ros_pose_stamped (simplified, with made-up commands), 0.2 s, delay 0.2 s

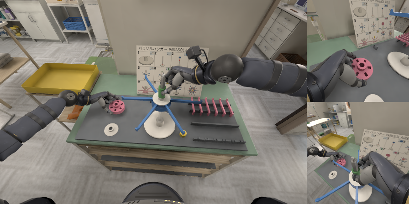R 472 -37 286, -16 63 -76, 98 19 -4, 12, tips 16 27 124, 16 63 125, 7 45 63, -10 43 56, -22 42 51. L 552 213 71, -18 -62 -77, -96 27 0, 52, tips 15 -2 124, 15 -94 126, 7 -44 63, -10 -42 57, -22 -41 52. Base. Head 0 51. Camera 126 0 630, 63 0 -78, 0 -100 0
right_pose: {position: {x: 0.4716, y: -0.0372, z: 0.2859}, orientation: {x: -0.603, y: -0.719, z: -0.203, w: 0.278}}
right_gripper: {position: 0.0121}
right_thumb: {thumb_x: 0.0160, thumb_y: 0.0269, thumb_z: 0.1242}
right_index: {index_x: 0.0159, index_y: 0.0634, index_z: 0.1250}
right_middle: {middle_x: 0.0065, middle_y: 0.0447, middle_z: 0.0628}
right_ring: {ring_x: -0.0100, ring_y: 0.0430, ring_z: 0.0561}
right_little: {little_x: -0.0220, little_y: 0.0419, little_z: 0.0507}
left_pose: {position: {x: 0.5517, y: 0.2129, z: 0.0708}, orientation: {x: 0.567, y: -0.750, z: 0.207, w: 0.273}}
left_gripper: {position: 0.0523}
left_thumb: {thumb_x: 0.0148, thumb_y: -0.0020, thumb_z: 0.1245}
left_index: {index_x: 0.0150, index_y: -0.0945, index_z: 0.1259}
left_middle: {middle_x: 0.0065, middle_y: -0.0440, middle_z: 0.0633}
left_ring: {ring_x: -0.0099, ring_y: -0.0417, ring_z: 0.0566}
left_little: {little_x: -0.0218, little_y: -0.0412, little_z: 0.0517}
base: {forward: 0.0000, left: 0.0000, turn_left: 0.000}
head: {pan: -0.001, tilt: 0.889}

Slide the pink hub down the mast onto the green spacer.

right_pose: {position: {x: 0.4718, y: -0.0370, z: 0.2850}, orientation: {x: -0.603, y: -0.719, z: -0.203, w: 0.279}}
right_gripper: {position: 0.0000}
right_thumb: {thumb_x: 0.0165, thumb_y: 0.0458, thumb_z: 0.1183}
right_index: {index_x: 0.0181, index_y: 0.0468, index_z: 0.1194}
right_middle: {middle_x: 0.0065, middle_y: 0.0443, middle_z: 0.0636}
right_ring: {ring_x: -0.0102, ring_y: 0.0428, ring_z: 0.0560}
right_little: {little_x: -0.0214, little_y: 0.0415, little_z: 0.0510}
left_pose: {position: {x: 0.5529, y: 0.2116, z: 0.0763}, orientation: {x: 0.566, y: -0.749, z: 0.207, w: 0.274}}
left_gripper: {position: 0.0375}
left_thumb: {thumb_x: 0.0158, thumb_y: -0.0211, thumb_z: 0.1249}
left_index: {index_x: 0.0160, index_y: -0.0736, index_z: 0.1269}
left_middle: {middle_x: 0.0065, middle_y: -0.0444, middle_z: 0.0626}
left_ring: {ring_x: -0.0100, ring_y: -0.0418, ring_z: 0.0563}
left_little: {little_x: -0.0213, little_y: -0.0407, little_z: 0.0521}
